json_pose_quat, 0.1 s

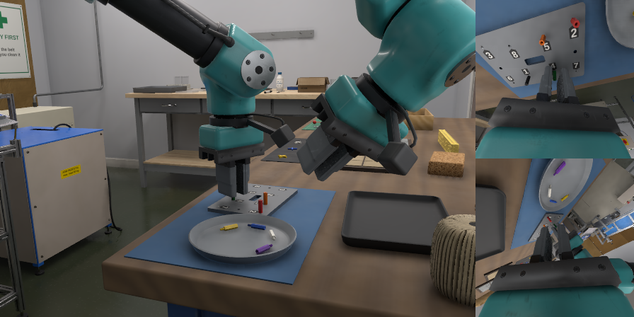R 704 -113 104, -12 67 -73, -79 38 48, 14. L 756 63 30, 0 0 -100, -97 23 0, 13. Camera 249 -349 224, 77 60 -22, 62 -79 -2
{"right": {"position": [0.704, -0.113, 0.104], "rotation": [0.110, -0.432, 0.823, 0.352], "gripper": 0.014}, "left": {"position": [0.756, 0.063, 0.030], "rotation": [0.001, -0.621, 0.784, 0.002], "gripper": 0.013}}

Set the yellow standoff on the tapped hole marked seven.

{"left": {"position": [0.756, 0.063, 0.046], "rotation": [0.001, -0.624, 0.781, 0.002]}}
